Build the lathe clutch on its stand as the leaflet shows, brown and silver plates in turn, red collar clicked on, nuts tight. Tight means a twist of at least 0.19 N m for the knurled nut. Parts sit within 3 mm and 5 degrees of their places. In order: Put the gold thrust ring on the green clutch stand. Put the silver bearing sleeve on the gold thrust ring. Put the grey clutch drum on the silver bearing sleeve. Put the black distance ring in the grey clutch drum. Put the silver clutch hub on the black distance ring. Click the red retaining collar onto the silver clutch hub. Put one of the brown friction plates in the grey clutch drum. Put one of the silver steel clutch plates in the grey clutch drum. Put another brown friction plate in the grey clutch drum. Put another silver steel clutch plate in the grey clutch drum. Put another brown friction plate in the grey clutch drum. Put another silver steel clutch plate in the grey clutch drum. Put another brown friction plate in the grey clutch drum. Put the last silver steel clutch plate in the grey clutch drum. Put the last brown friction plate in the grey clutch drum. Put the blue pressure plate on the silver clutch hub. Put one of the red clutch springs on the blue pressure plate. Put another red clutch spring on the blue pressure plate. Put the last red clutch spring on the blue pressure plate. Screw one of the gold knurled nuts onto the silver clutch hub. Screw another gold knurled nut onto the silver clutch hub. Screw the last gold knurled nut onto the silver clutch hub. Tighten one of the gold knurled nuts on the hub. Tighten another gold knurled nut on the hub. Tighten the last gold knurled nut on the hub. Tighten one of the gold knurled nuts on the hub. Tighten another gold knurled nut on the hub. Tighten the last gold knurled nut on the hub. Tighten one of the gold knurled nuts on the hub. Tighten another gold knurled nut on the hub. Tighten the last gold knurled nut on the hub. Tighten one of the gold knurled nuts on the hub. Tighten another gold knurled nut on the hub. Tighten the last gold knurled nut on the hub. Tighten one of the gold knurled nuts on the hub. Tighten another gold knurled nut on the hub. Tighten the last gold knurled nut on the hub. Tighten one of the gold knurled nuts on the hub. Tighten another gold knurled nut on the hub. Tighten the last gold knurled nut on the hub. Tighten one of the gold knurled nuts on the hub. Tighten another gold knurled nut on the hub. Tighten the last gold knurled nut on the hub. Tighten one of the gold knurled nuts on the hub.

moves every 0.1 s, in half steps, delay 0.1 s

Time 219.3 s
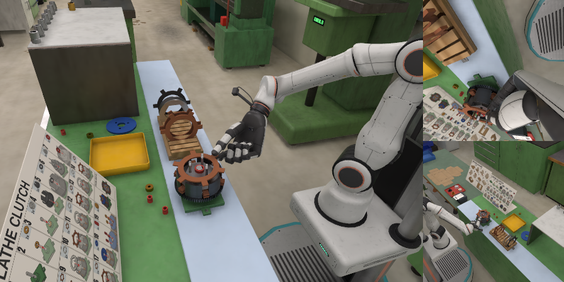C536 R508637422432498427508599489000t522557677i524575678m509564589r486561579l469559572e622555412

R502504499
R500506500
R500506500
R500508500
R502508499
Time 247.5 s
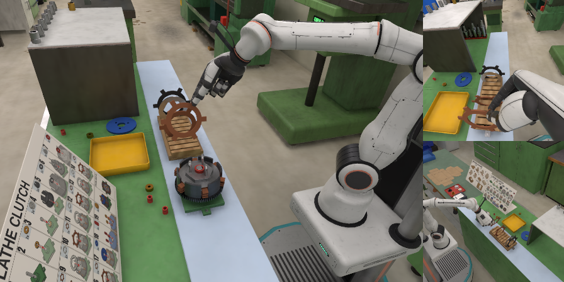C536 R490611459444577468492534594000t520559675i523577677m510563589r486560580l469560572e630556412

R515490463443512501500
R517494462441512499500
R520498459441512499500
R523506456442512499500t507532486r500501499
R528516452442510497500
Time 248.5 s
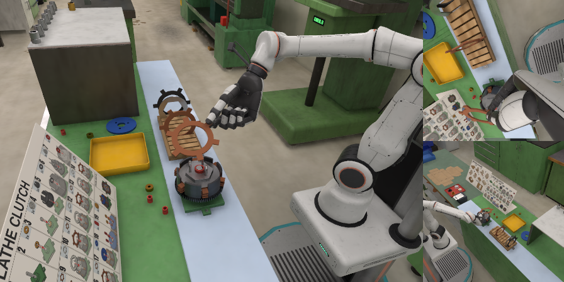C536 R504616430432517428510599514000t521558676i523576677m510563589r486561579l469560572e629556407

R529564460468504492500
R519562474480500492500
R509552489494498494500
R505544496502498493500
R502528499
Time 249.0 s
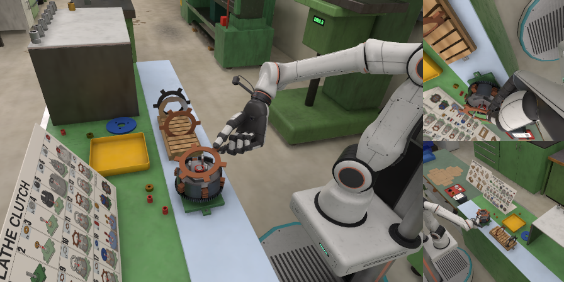C536 R509631422431506428516599494000t521558676i523576677m510563589r486561579l469560572e627556408

R500518500
R500508500
hold
Rt508533485m500501500
hold
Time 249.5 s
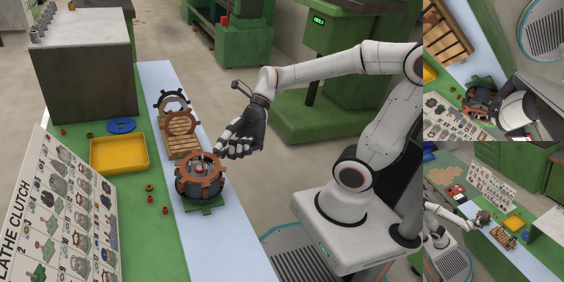C536 R509635422431508428517598494000t521558676i523576677m510564589r486561579l469560572e625556409

R500500500500502500500
R502502499495506504500
R503504497490510508500
R503504497494508506500
R502500499
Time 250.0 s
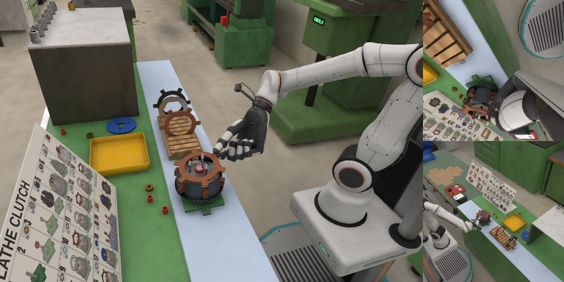C536 R509635422428503431514599490000t521558676i524576677m510564589r486561579l469560572e626556408

hold
hold
R500500500501496502500
R497504499501494504500
R497506499
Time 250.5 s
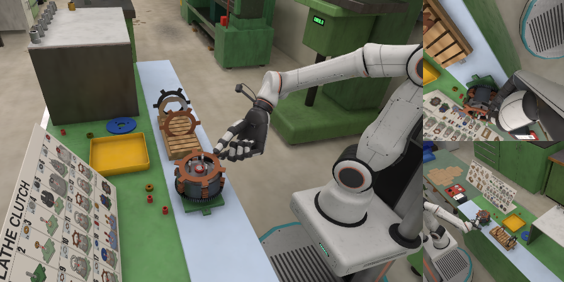C536 R509635422429502430513599491000t521558676i524576677m510564589r486561579l469560572e627556408

R500508500
R502508499
R502508499
hold
R502502499
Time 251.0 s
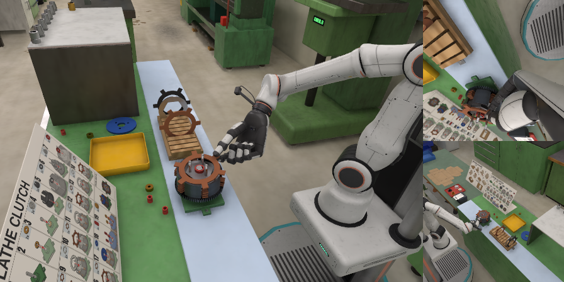C536 R509638421429502429512599491000t521558676i524576677m510564589r486561579l469560572e625555409

R499502498
R497502499
R496502501
R497502503
R499502503t509533485i506471486
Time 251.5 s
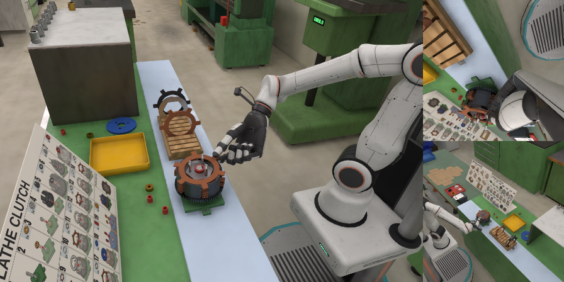C536 R508638422429502430512599491000t521558676i524576677m510564589r486561579l469560572e625555410

R503502503
hold
R504502499
R501502497
R501502496
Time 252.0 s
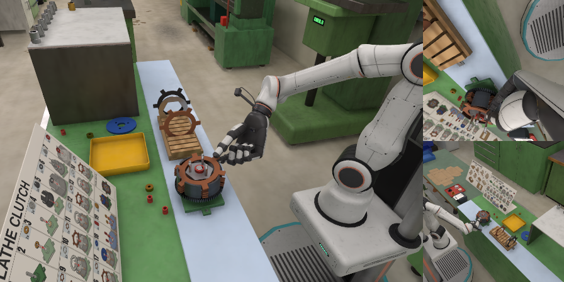C536 R509639422429502430512599491000t522558676i523576677m510564589r486561579l469560572e624555410

R499500498
R498500501
hold
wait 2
R500500500t504518493i502485494
R503500503t500501500i500499500
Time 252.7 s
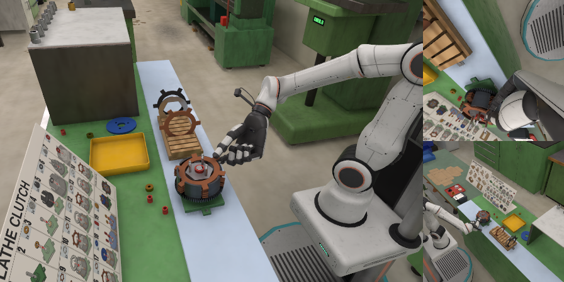C536 R509639422429502430512599491000t522558676i523576677m510564589r486561579l469560572e624555410

R506500506t500499500i500501500
R509498507t501499500i500502500
R512498511
R513496514t500501499i500499499
R516494516t500497500i500502500
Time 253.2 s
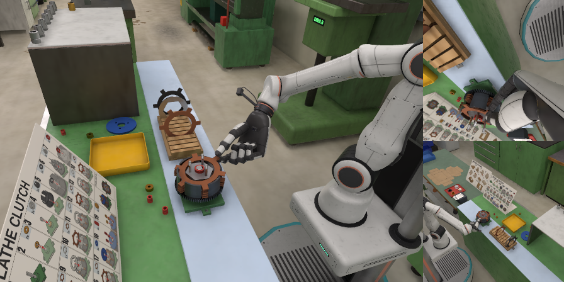C536 R511639424429502430512599491000t522555676i523579677m510564589r486561579l469560572e624555409

R516492516i499503500
R510494509t500495500m500499503r500499502l500499502
Rm500498506r500498506l501497504
Rt500497500i500502501m499498510r500498505l501497508
Rm499500507r500498509l501499504
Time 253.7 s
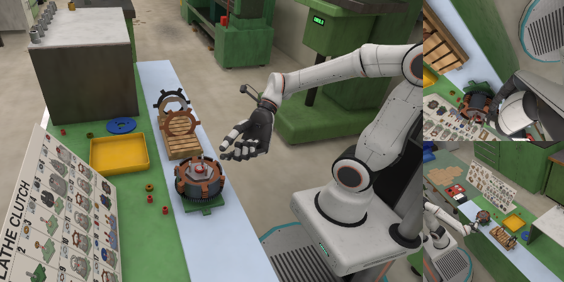C536 R514638427429502430512599491000t522551676i523582677m510563594r486559584l469557576e625556408

Ri500501501m499501506l500500502
R502494506502498499500m500500503r500499507l500500502
R505488515506498498500m500500503r500500503
R498476530514492497500m500500503r500500502l501500502
R486464545522486497500r500500501l501500502
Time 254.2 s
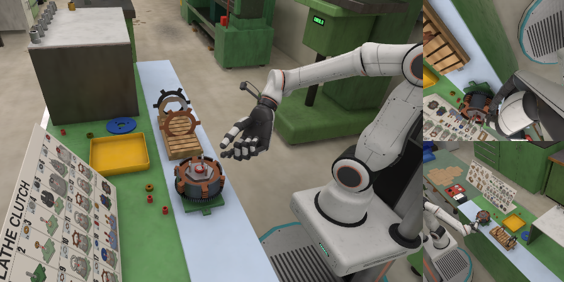C536 R515637429430505429513599494002t522550676i523583678m509563602r486557593l469557581e625556408

R468456560534480495500m500499502l501500502
R456450568546474493500m500499502l500500502
R448448571550472491500l500499502
R445448572550472491500
R443450568550472491500
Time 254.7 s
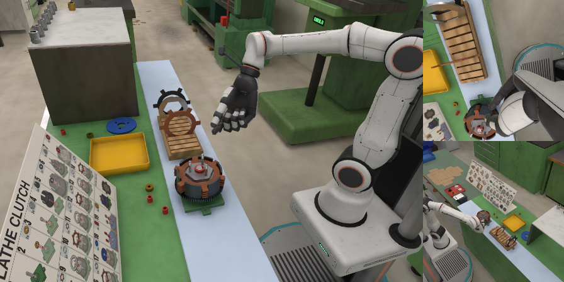C536 R506625446449539423517592535002t522549676i523583678m509562606r486557594l469556584e617555415

R443454566552472492500
R443458566553474494500
R443462566553474494500
R443470566553474494500
R443478566554474496500
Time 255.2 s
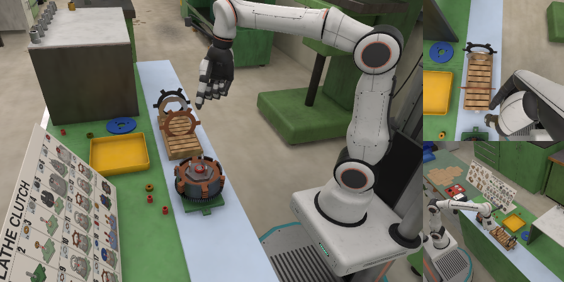C536 R492616466473577442508562578002t522549676i523583678m509562606r486557594l469556584e602556425

R443488566554474496500
R443496568554474496500
R443506568555472494500
R444514566553474494500
R446520563551474495500
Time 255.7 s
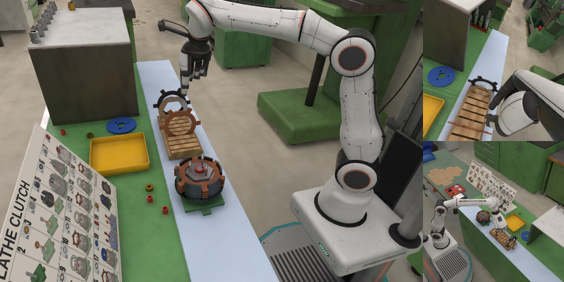C536 R477616488490598481487518598002t522549676i523583678m509562606r486557594l469556584e589559428

R451526559547476496500
R461534547537482498500
R475538532525488498500
R488532519515494501500
R498522507507498502500
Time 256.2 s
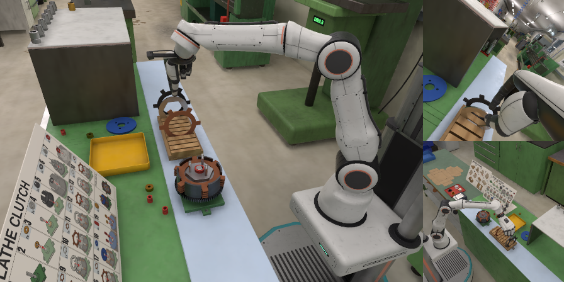C536 R467625503496599512471487595002t522549676i523583678m509562606r486557594l469556584e581562430

hold
R502502499
hold
hold
R502504499i500501500
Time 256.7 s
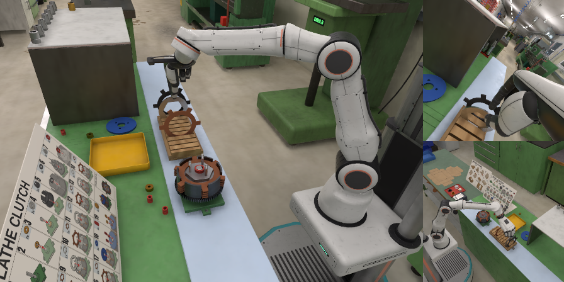C536 R467627503495599514471485594002t522549676i523583678m509562606r486557594l469556584e581562429

R502512499
R501516502
R501516502
R501516502
R503512501
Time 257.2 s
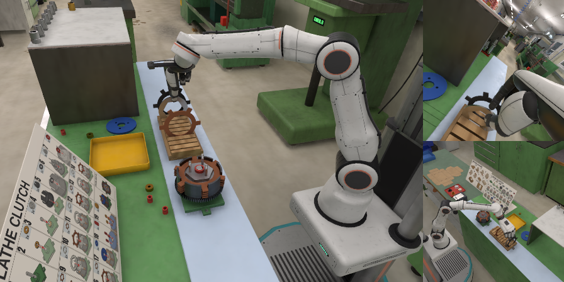C536 R467631504495599514471485594002t522549676i523584678m509562606r486557594l469556584e581562430

R503508501
Rt500501501i500497500
R501500502t500504501i500495500
R499500504t500504500i500495500
Rt500506500i501494500
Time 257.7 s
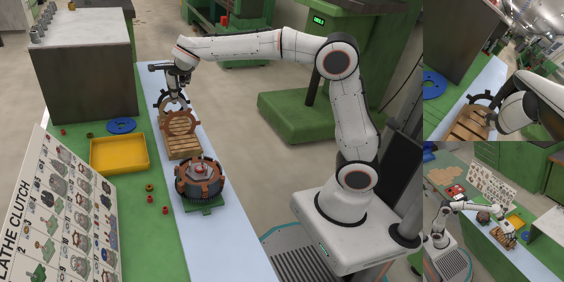C536 R467633504495599514471485594000t522552677i523580679m509562606r486557594l469556584e580563430

Rt500506500i501494500
hold
Rt500506497i501492497m500500499r500500499
Rt502519492i504479491m500500496r500500496l501501497
R502498499t503532485i506468484m500499495l501501496
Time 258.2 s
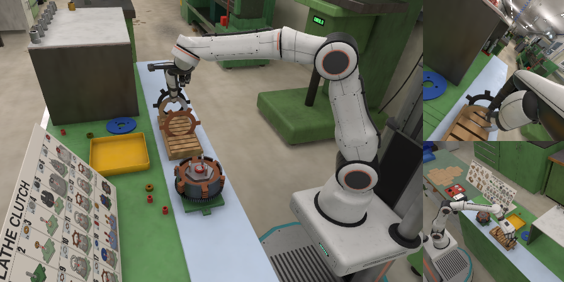C536 R466633505495599514471485594000t522555677i523576679m509562605r486557593l469556584e580563430

Rt504535484i506466483m500500495r500500496
Rm500500495r500500496l501501497
R502494499t504534485m500500496r500500496l501501497
R504492499m500500496r500501496l501501497
Rm500500496r500501496l500501497
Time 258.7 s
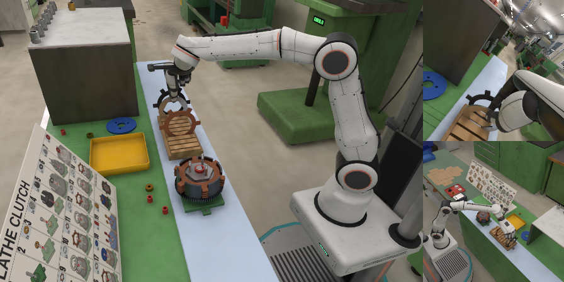C536 R466633505495599514471485594000t522557676i524575678m509562597r486557586l470557578e580563430

Rm500500496r500501496l500501497
Rm500500496r499501496l500501497
Rm500501496l500501497
R501494497r499502498
R501488497m500502498r500502498
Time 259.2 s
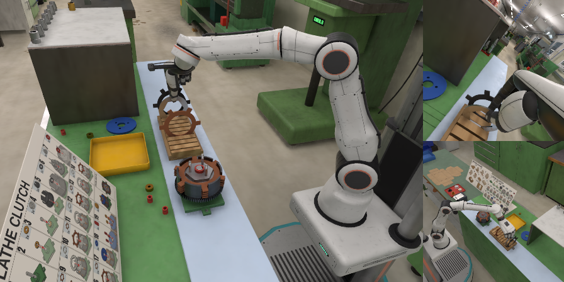C536 R467632505495599514471485594000t522557676i524575678m509563591r486559581l469559573e580563430

R502478499
R502466499
R502450499
R504432499
R504414499
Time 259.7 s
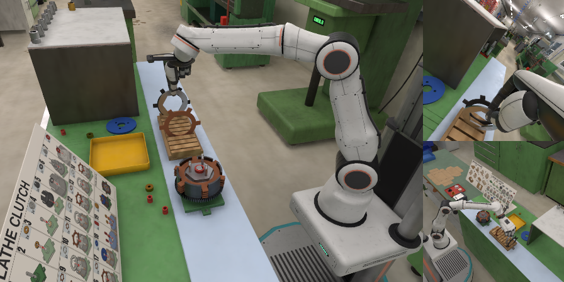C536 R466624505495599514471485594000t521557676i524575678m509564589r486560580l469559573e581562430

R502402499
R502398495498502501500
R509404489494504500500
R517420475489508498500
R529440460479514495500
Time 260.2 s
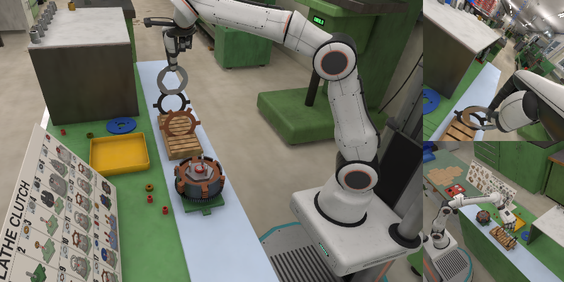C536 R468598502495599511473488596000t521557676i524575678m509564589r486560580l469559573e579563430

R536462445470518493500
R544476432464522493500
R549490422458524494500
R550502419454526495500
R552514418450530496500
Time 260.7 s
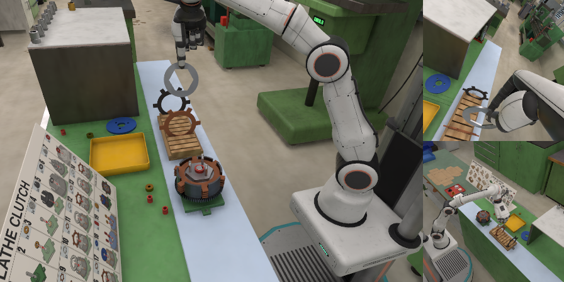C536 R478591483497598481492519598000t521557676i524575678m509564589r486560580l469559573e576565431

R552524418448530497500
R550534419449530501500
R547538422450530502500
R548542420449530507500
R545544423451530511500t507534485r499501499
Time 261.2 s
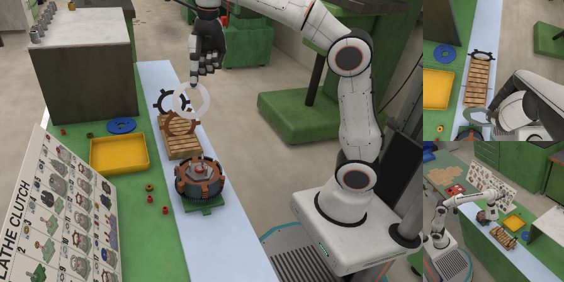C536 R490598459483579441516561577000t521557676i524575678m509564589r486560580l469559573e588560429

R543544424453530512500
R542544426458530514500
R541548424459532516500
R541550424459532516500
R540554425460532514500
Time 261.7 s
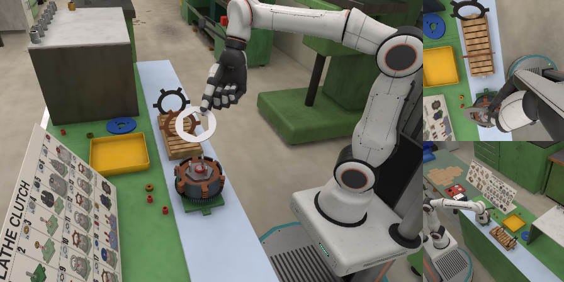C536 R499609436453544423520590539000t521557676i524575678m509564589r485561579l469559572e612555419

R538556427459534510500
R535560435463532504500
R527560448472524497500
R517556464485516493500
R511550482497510491500
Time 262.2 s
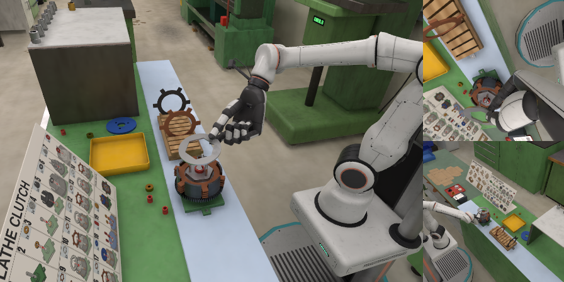C536 R506622420431517429520598504000t521557676i524575678m509564589r485561579l469559572e631557407

R506540492504504488500
R501524497505500490500
R500512500504500494500
R500504500
hold
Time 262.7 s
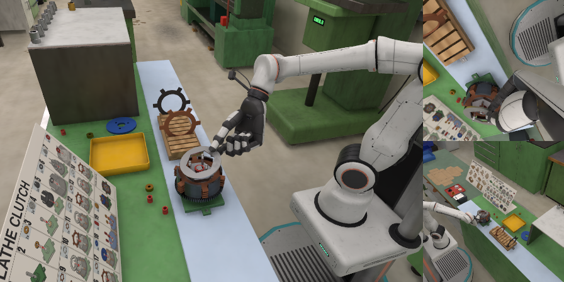C536 R506630418430523432527596505000t521557676i524575678m509564589r485561579l469559572e632557408

hold
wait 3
R500502500
R500504500
hold
hold
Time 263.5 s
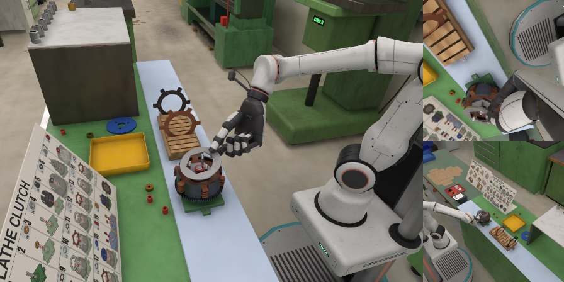C536 R506631418430524432527596506000t521557676i524575678m509564589r485561579l469559572e632557408

R498502501499502503500
R497508499499504504500
R497510497t508534485
R499506498501502502500
R499506498
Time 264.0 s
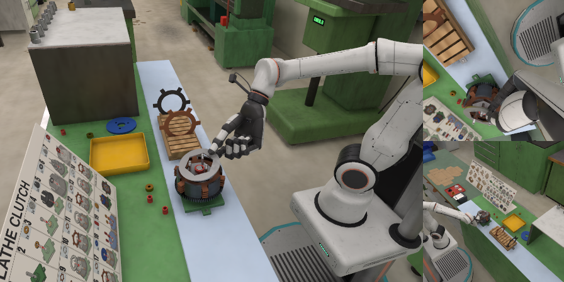C536 R506633418429522433525597505000t521556676i524575678m509564589r485561579l469559572e633557408

R500508500
R499510498
R499510498
R499508498
R498504501
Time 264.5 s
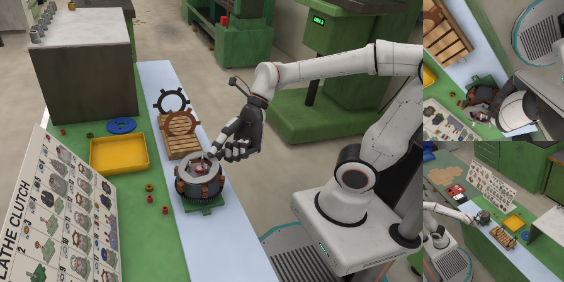C536 R505635417428522434525597505000t521556676i524575678m509564589r485561579l469559572e632557408

R501502502
R503500503
hold
R501500502502500499500
R501500502506500494500
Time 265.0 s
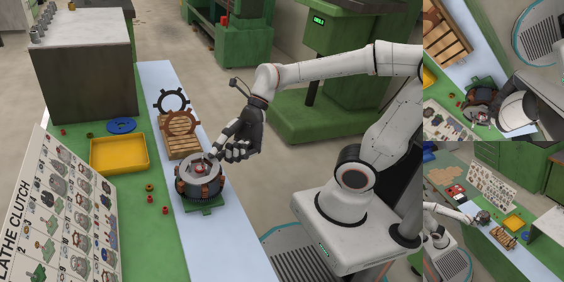C536 R506636418428522434525597505000t521556676i524575678m509564589r485561579l469559572e632557408

R500500500513500487500
R500502500512500485500
R500502500511500488500
R500502500511500490500
R500502500509500490500
